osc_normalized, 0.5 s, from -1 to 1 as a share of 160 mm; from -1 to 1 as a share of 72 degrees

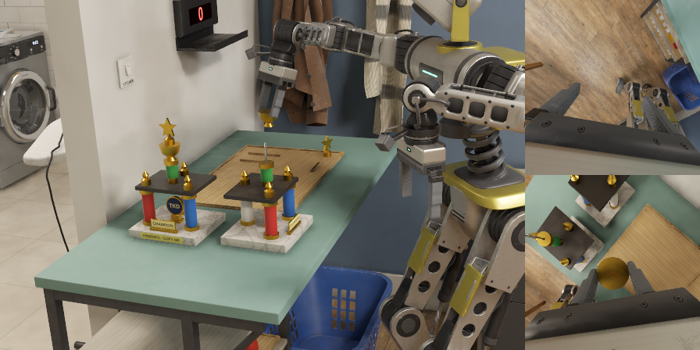R 430 -286 267, 33 9 -94, 27 -96 0, 52. L 308 350 229, 0 0 -100, 0 -100 0, 110. Base. Camera 937 1616 793, -23 -91 -34, -96 26 -5

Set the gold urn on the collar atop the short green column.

[0.213, 0.668, 0.240, 0.000, 0.000, 0.000, 0.23, 0.000, 0.000, 0.000, 0.000, 0.000, 0.000, -1.00, 0.000, 0.000, 0.000]
